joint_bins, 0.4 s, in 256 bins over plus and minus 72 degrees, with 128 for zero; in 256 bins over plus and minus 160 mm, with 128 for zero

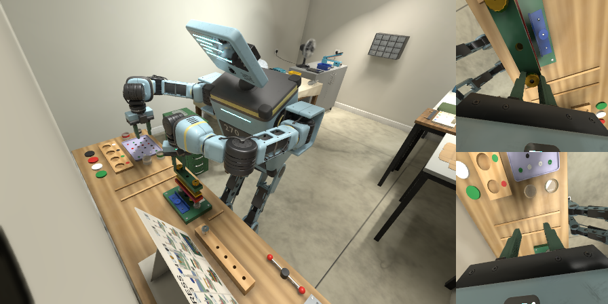R joints 108 68 -72 118 95 -104 -34, 414 -342 221, -1 -1 -100, -99 11 1, 46. L joints 116 0 -91 93 -86 89 -37, 401 -85 168, 0 0 -100, 77 -64 0, 25. Torso joints 443. Base. Camera 804 539 761, -62 -54 -58, -68 73 5

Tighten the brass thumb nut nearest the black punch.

128 128 128 128 128 128 128 106 127 128 129 128 127 129 42 53 128 128 128 128
